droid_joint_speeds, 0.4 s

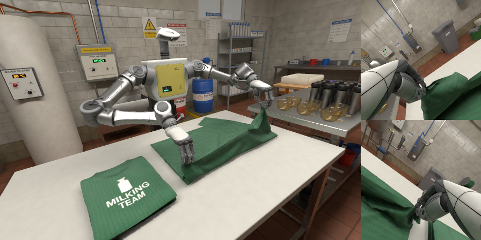R joints 45 59 -61 115 18 -65 76, 689 -239 917, 25 1 -97, 97 2 25, 0, tips 18 46 133, 25 59 135, 7 58 135, -11 54 131. L joints 41 58 -37 126 30 -83 63, 658 267 1028, 23 1 -97, -97 -2 -23, 0, tips 18 -47 132, 24 -62 135, 6 -60 135, -11 -57 131. Torso joints 715. Base. Camera 1156 -512 1308, -82 44 -37, 50 86 -7

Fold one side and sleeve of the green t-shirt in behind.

[-0.14, 0.05, 0.00, 0.14, -0.22, -0.01, 0.12, 1.00, 0.000, 0.000, 0.000, -0.001, -0.003, 0.000, 0.000, 0.000, 0.000, 0.000, 0.000, 0.000, -0.30, 0.11, 0.02, 0.38, -0.21, -0.06, 0.18, 1.00, 0.000, 0.000, 0.000, 0.000, 0.000, 0.000, 0.000, 0.000, 0.000, 0.000, 0.000, 0.000, 0.003, 0.000, 0.000, 0.000]
